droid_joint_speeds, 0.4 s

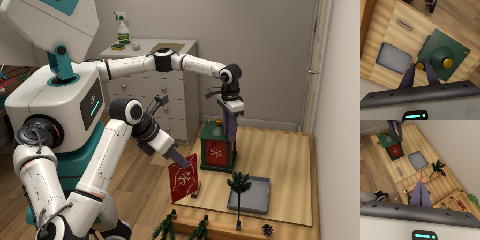R joints 67 58 -35 127 -93 95 22, 441 -196 335, 43 34 -84, 63 -78 1, 2. L joints 93 21 -92 59 -87 90 -118, 595 164 187, 0 0 -100, -40 91 1, 33. Torso joints 386. Base. Camera 524 -963 924, -9 86 -50, 100 6 -7

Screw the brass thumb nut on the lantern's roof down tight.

[0.00, 0.00, 0.00, 0.00, 0.00, 0.00, 0.00, 1.00, 0.00, 0.00, -0.01, 0.01, 0.00, 0.00, 2.14, 0.74, 0.000, 0.000, 0.000, 0.000]
